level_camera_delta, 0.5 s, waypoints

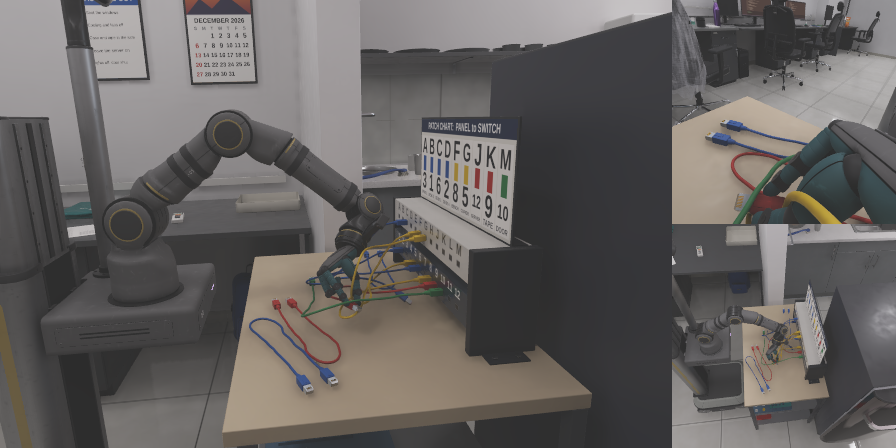R 5 330 767, 24 77 -58, -92 0 -38, 10, tips 11 14 105, 16 36 103, 6 38 53. Base. Camera 394, -1 23 97, 100 3 0

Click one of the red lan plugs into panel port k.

R550450510501435501490t503510499i501495498m500500501 B500500499
